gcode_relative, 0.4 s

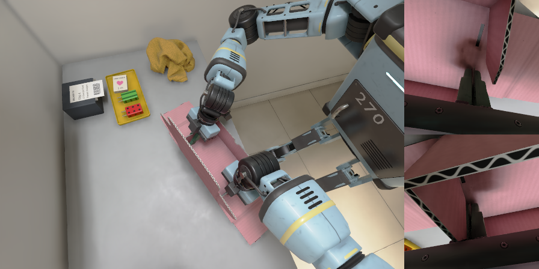R 544 -207 18, 42 12 -90, -26 97 0, 2. L 482 2 25, 15 4 -99, -27 96 0, 3. Base. Camera 629 43 646, -18 -38 -91, -94 34 5

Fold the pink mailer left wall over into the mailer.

T1 G91 G1 X0.0 Y0.0 Z0.0 A0.0 B0.0 C0.0 S0.0
T2 G91 G1 X-0.2 Y-0.4 Z-1.9 A0.0 B0.0 C0.0 S21.6
